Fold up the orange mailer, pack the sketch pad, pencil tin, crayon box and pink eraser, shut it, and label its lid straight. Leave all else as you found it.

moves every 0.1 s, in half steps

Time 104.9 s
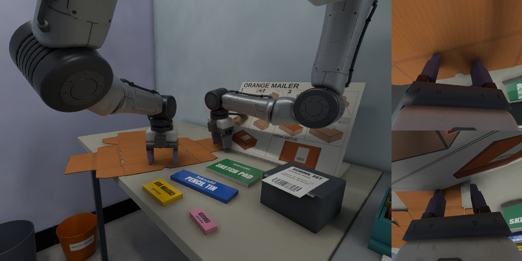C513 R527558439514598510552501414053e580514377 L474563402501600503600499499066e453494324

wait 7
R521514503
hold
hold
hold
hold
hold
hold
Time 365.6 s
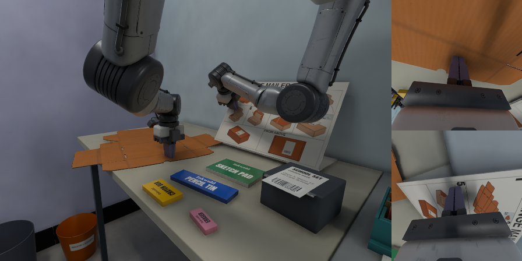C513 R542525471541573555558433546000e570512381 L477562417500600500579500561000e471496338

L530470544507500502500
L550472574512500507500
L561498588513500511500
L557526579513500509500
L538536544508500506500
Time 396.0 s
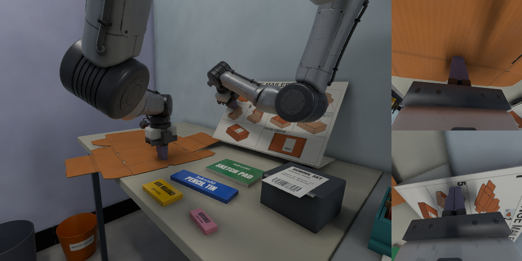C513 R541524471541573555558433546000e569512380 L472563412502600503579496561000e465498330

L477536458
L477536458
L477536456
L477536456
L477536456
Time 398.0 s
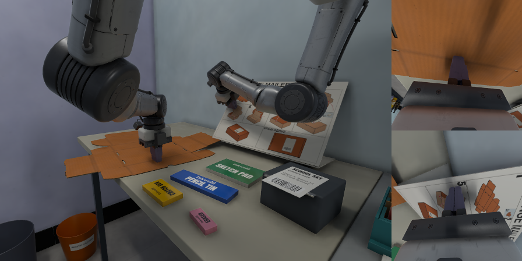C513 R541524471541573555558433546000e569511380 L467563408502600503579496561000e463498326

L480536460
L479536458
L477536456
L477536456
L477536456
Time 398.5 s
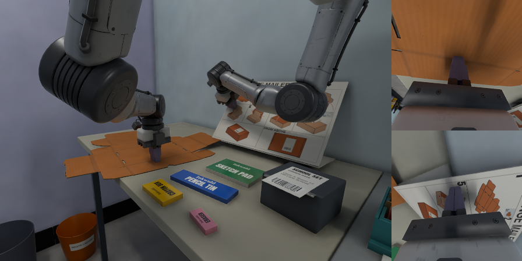C513 R541524471541573555558433546000e569511380 L467563407503600503579496561000e462498325

L477536456
L474536455
L474536455
L474536455
L474536455
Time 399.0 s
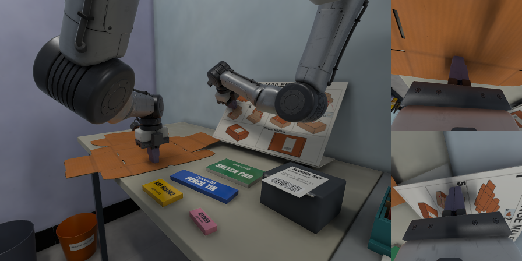C513 R541524471540573555558433546000e569511380 L465563406503600503579496561000e461498324

L474536455
L474536455
L474536455
L476536454
L476536454
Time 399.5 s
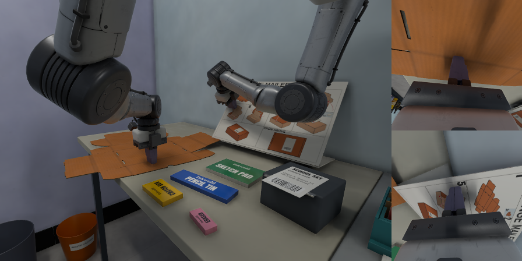C513 R541524471540573555558433546000e569511380 L464563404503600503579496561000e460499322

L476536454
L476536454
L474536455
L474536455
L474536455
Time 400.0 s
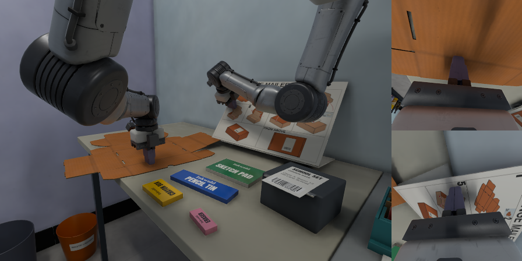C513 R541524471540573555558433546000e569511380 L463563403503600503579496561000e459499321

L476536454
L476536454
L476536454
L476536454
L476536454
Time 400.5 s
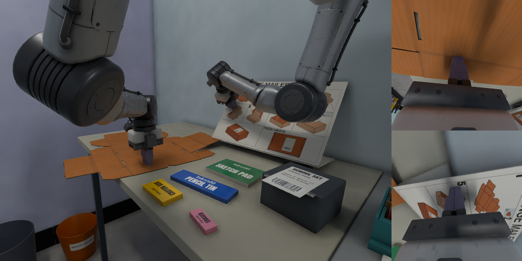C513 R541524471541573555558433546000e569511380 L461563402503600503579496561000e459499319

L476536454
L476536454
L476536454
L476536454
L476536454
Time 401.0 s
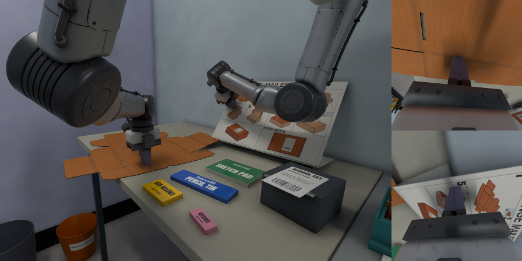C513 R541524471540573555558433546000e569511380 L460563400503600503579496561000e458499318

L476536454
L476536452
L476536452
L476536452
L476536454
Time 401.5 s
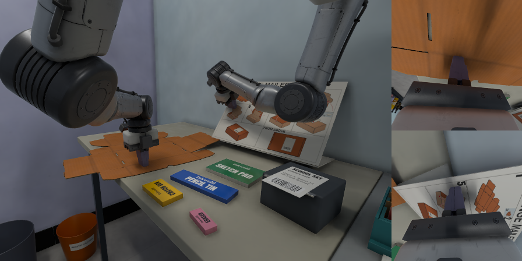C513 R541524471540573555558433546000e569511380 L458563399503600503579496561000e457498317

L476536454
L476536454
L476536452
L476536452
L476538452
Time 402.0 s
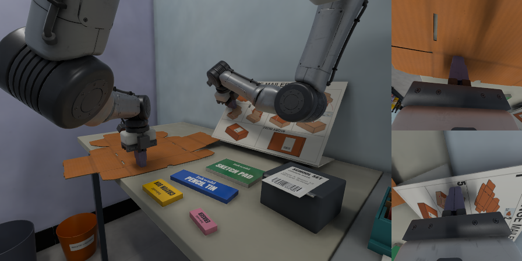C513 R541524471540573555558433546000e569511380 L457563398503600503579496561000e456498315

L476538454
L478536454
L476538452
L476538452
L478538452
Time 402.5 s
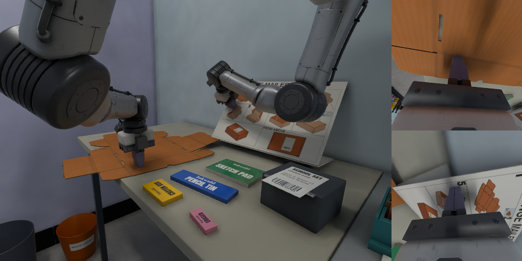C513 R541524471540573555558433546000e569511380 L456563396503600503579495561000e456498314

L478538452
L478538452
L478538452
L478538454
hold
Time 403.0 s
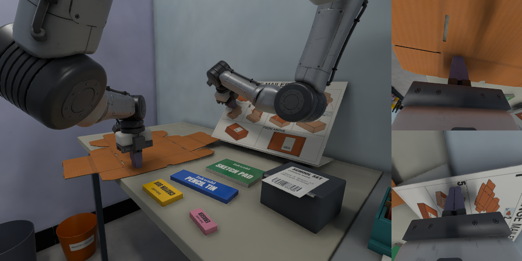C513 R541524471540573555558433546000e569511380 L454563395503600503579495561000e455498313

hold
hold
hold
hold
hold
hold
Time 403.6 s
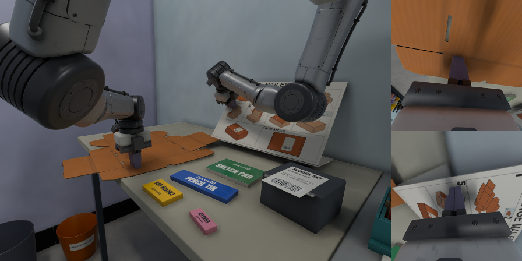C513 R540524471540573555558433546000e569511380 L454563394503600503579496561000e455498313

hold
hold
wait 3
L490536461
R528522503 L492536459493498506500e495500487
L495538456
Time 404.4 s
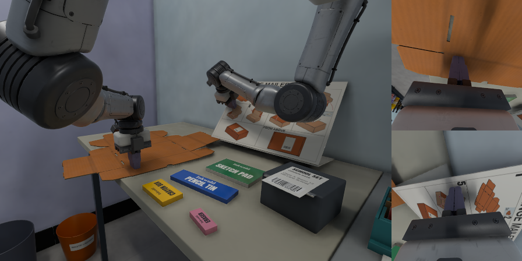C513 R541524471541573555558433546000e569511381 L453563394502600503579496562000e454498312

R527522501 L495538456
L497538453493500504500
R527520499 L499538453
R525520500 L500538451
L500538451493500506500
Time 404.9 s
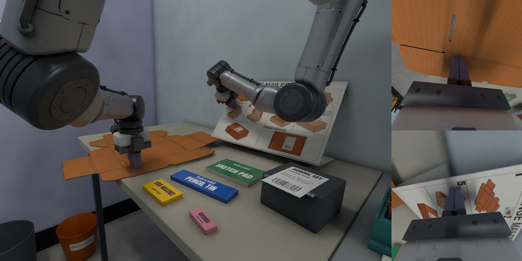C513 R541524471541573555558433546000e569511381 L454563393503600503578496562000e454498311

R525518500 L500538451
L500538451493498504500
R525516500 L502538452
L504538451493500504500
L507538453
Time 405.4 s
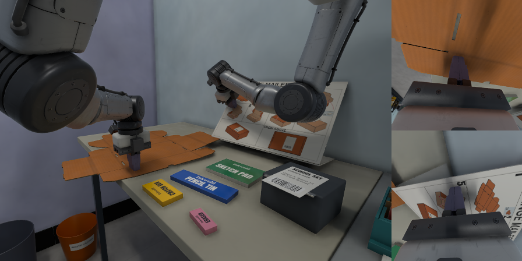C513 R541524471540573555558433546000e569512381 L454563391502600503577496564000e454498309

R523514500 L507538453493500504500
L507538453
R523512502 L507538453
L507538453
R523512502 L507538453493500504500
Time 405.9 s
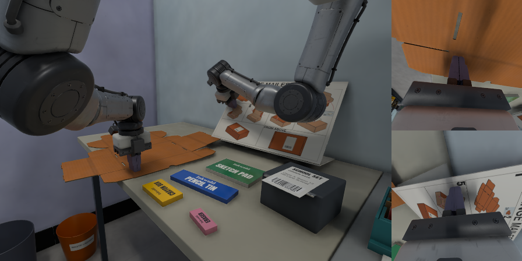C513 R541524471540574554558434546000e569511381 L455563389502600503576497564000e454499307

L507538453
L507538455492500502500
L507538455
L507538455
L507538453493500504500
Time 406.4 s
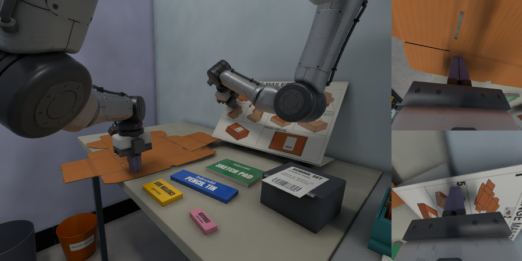C513 R541523470540574554559434546000e569511381 L455563387502600503576496565000e454499306

L509538454
L509538454
L509538454490500502500
L509538452
L509538452492500502500
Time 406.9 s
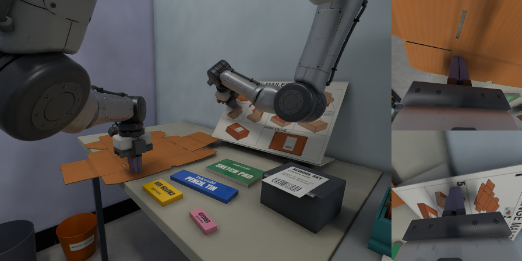C513 R541523470541574554559434546000e569511381 L456563386502600503575497567000e454499304

L509538452
L509538452493500504500
L509538452
L509538452
L509538452490500502500
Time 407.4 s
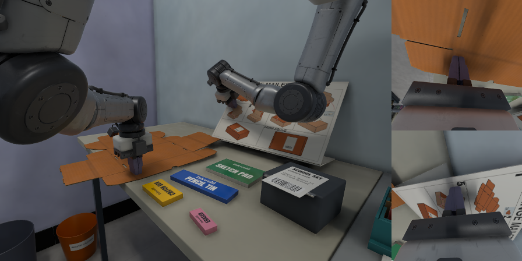C513 R541524470541574554559434546000e569511380 L457563384501600504574496567000e454500302

L509538452
L509538454
L509538454
hold
L508538457
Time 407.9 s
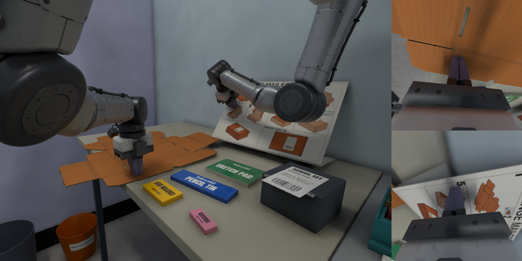C513 R541524470541574554559434546000e569511380 L458563383502600503573497568000e455500301

hold
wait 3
L505536464
hold
hold
hold
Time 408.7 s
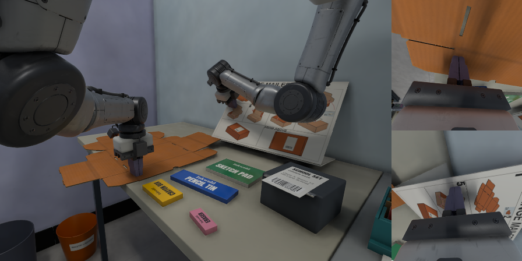C513 R541523470541574554559434546000e569511381 L458563382502600503573497568000e455500300

hold
hold
hold
hold
hold
L504536468494500501500
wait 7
L507536469
L506536467
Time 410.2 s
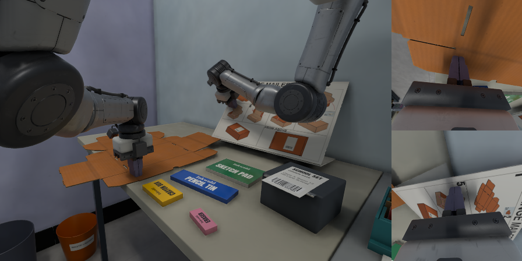C513 R541524470541574554558433546000e569511381 L458563381502600503573497568000e455500300

L508536467
L508536465493498504500
L508536465
L509536463
L509536463494500501500
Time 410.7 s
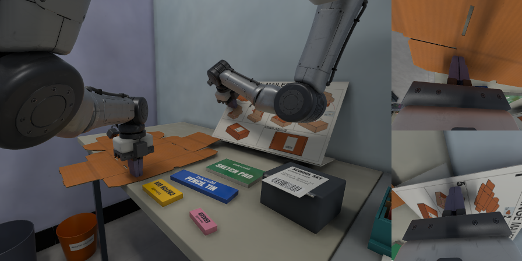C513 R541523470541574554559434546000e569511380 L458563381501600503572498569000e455500299

L509536463
L511536460
hold
L511536460492500502500
L511536460
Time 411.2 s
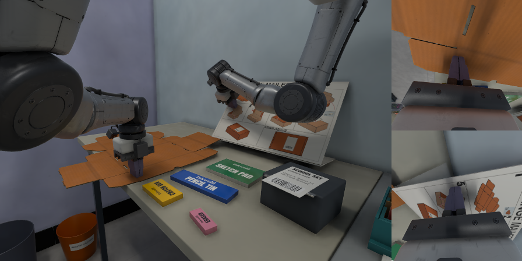C513 R541523470541574554559434546000e569511380 L458563380501600503571497570000e455500298

L510536458
hold
L510536458
L510536458492500502500
L510536458
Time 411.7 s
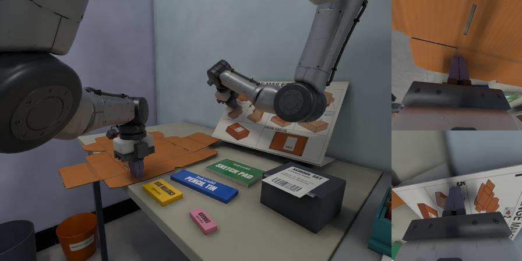C513 R541523470541574554559434546000e569511380 L459563379502600503571497571000e455500297

L510536458
L510536458
L510536458
L510536458492500502500
L510536458
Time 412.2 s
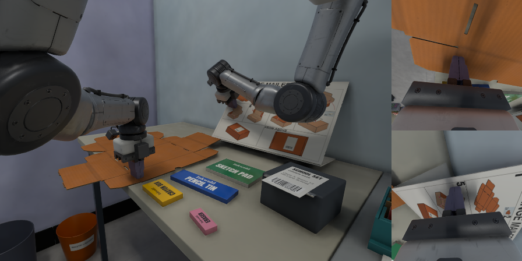C513 R541523470541574554559434546000e569511380 L459563379502600503570497571000e455500297

L510536458
L510536458
L510536458
L510536458493500504500
L510536458
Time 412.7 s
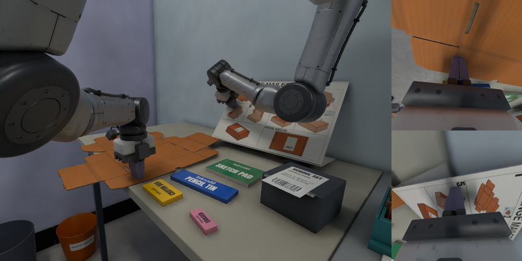C513 R541523470541574554559434546000e569511380 L460563378501600504569497572000e456501296

L510536458
L510536458
L510536458
L510536456492500502500
L512536456
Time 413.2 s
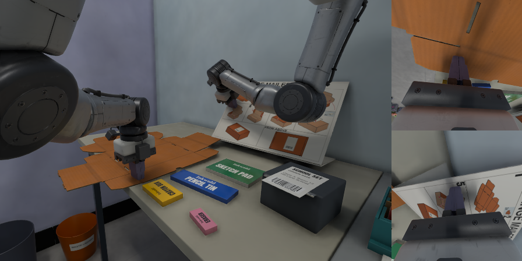C513 R541523470541574554559434546000e569511380 L460563377501600504569496573000e456501294

hold
L512538458
L510538458
L510536458490500502500
L510536458
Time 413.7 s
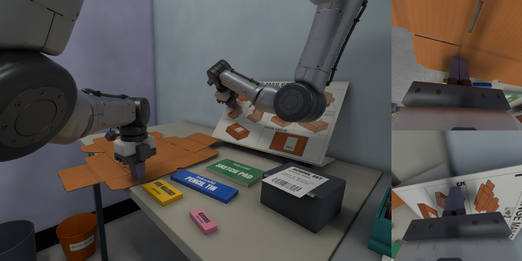C513 R541523470541574554559434546000e569511380 L461563376501600503568497573000e456501293

L511536460492502502500
hold
hold
hold
hold
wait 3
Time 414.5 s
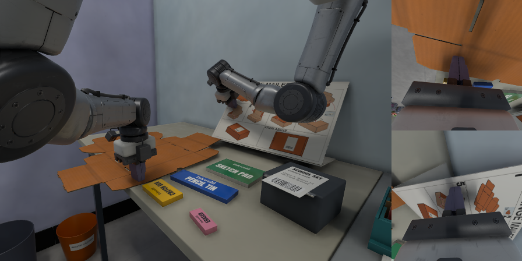C513 R541523470541574554559434546000e569511380 L461563375501600503568497573000e456501293

hold
hold
L506536467
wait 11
L507536469
L508536467
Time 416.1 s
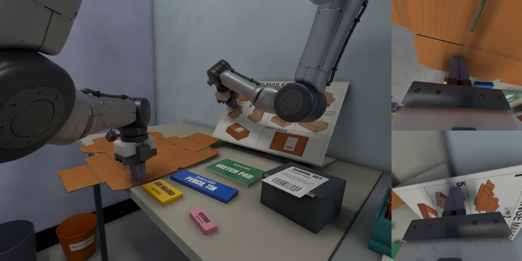C513 R541523470541574554558433546000e569511381 L461563375501600503568497573000e456501293

L508536467492500502500
L510536465
L510536465
L509536463494500501500
L511536462
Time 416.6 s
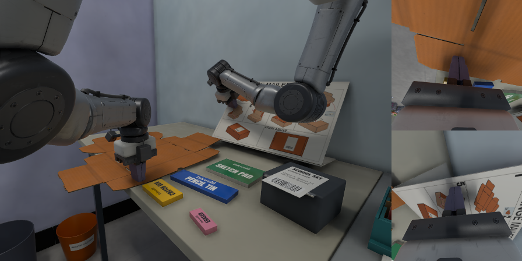C513 R541523470541574554559433546000e569511380 L461563374501600503568497574000e456501292

L511536462492500502500
L513536460
L513536460
L513536460
L513536460492500500500
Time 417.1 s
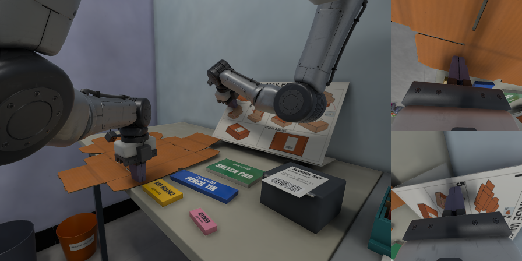C513 R541523470541574554559434546000e569511380 L462563374501600503567497574000e457501291

L513536460
L513536460
L515536459
L515536459
hold
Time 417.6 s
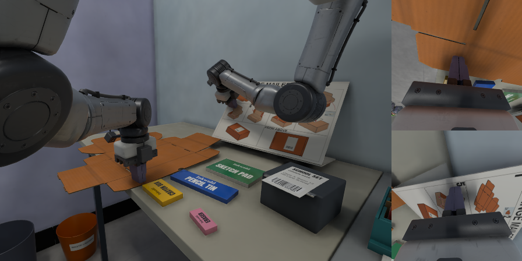C513 R541523470541574554559434546000e569511380 L462563373501600503566497575000e457501290

hold
hold
hold
hold
hold
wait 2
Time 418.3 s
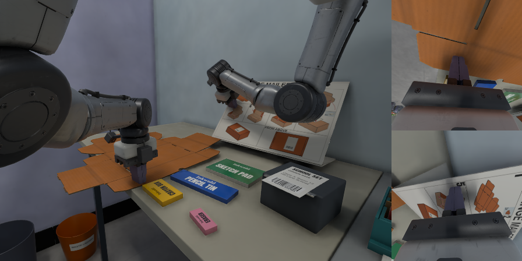C513 R541523470541574554559434546000e569511380 L463563372501600503567497575000e457501290

L512536466492500502500
L512536466
L514536464
L514536464
L514536464
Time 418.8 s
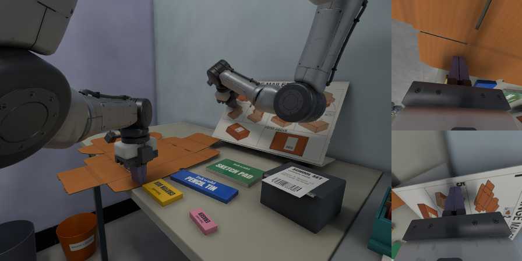C513 R541523470541574554559434546000e569511380 L463563371501600503566497575000e457501290

L515536461494500500500
L515536461
L515536461
L515536461
L516536459
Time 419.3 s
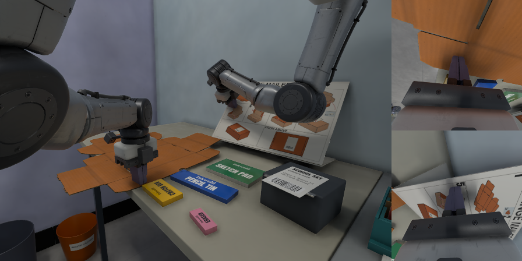C513 R541523470541574554559434546000e569511380 L463563371501600504565496576000e457501288

L516536459490500502500
hold
L515536461
L517536461
L517536461
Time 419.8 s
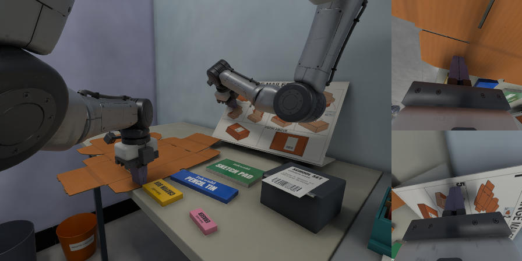C513 R541523470541574553559434546000e569511380 L464563370501600503564497577000e458501288

L517536461492502500500
hold
hold
hold
hold
hold
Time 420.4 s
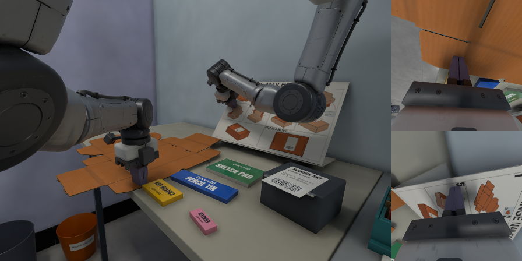C513 R541523469541574554559434546000e569511380 L464563369501600503564497577000e458501287

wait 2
L514536466
L516536465
L515536463492500502500
L515536463
L517536463
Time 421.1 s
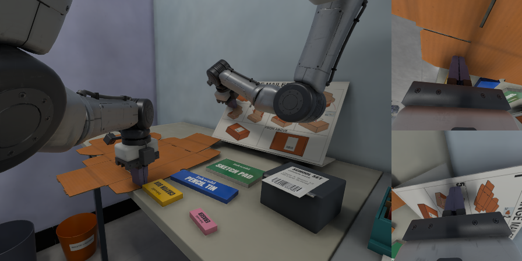C513 R541523469541574553559434546000e569511380 L464563368500600503563497577000e458501286

L517536463
L517536461492502500500
L517536461
L517536461
L519536460492500500500
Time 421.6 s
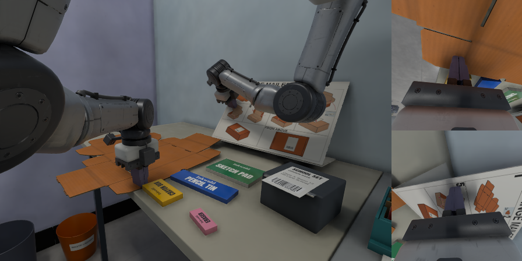C513 R541523469541574553559434546000e569511380 L465563368501600503563497577000e458501286

hold
L517536463
L517536463
L519536462
L519536462
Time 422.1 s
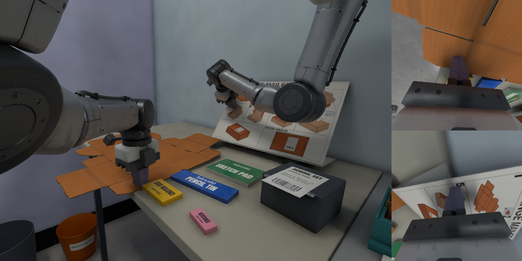C513 R541523469541574553559434547000e569511380 L465563367501600503563497578000e458502285

L519536462492500500500
hold
hold
hold
hold
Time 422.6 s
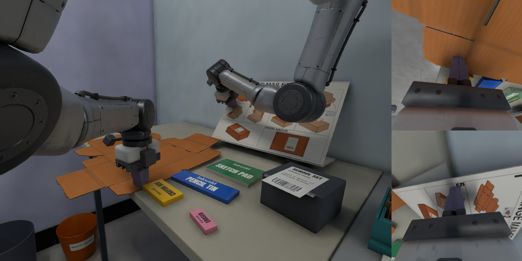C513 R541523469541574553559434547000e569511380 L465563366501600503562497578000e459502284

hold
hold
hold
hold
hold
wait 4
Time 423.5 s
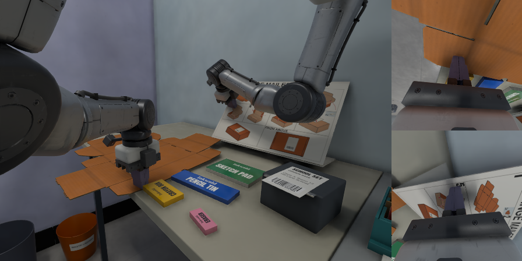C513 R541523469541574553559434547000e569511380 L466563365500600503562497578000e459502284

hold
hold
hold
hold
hold
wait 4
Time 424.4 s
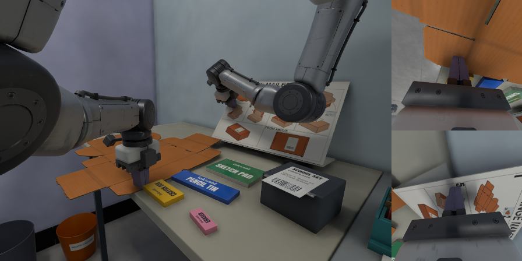C513 R541523469541574553559434547000e569511380 L466563365500600503562498578000e459502284

hold
hold
hold
hold
hold
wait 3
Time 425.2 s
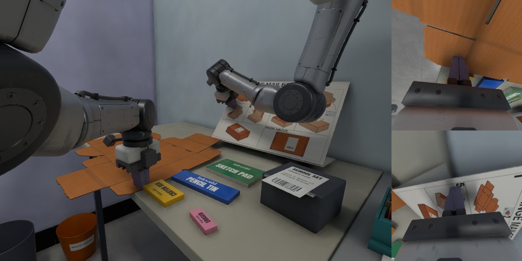C513 R541523469541574553559434547000e569511380 L466563365500600503562498578000e459502284

hold
hold
hold
hold
hold
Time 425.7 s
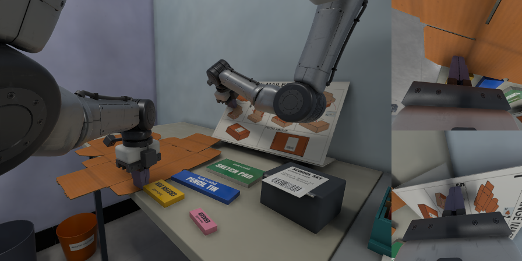C513 R541523469541574553559434547000e569511380 L466563365501600503562498578000e459502284

hold
hold
hold
hold
hold
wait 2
